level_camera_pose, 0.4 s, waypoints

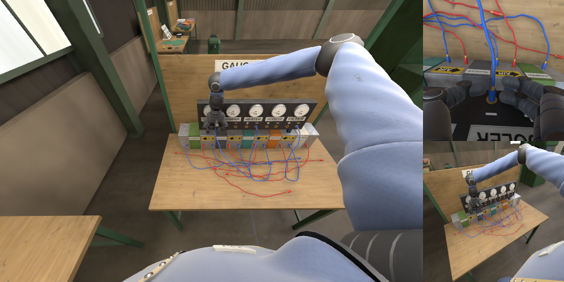R 22 650 698, -1 98 18, -100 0 -1, 24, tips 0 -24 159, 15 23 160, -15 22 160. Base. Camera 882, 0 74 68, 100 0 0
R506663425499598518400500499024t500500500i500500500m500500500 B500500500

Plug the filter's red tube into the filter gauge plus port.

R506660424499598518400500499023
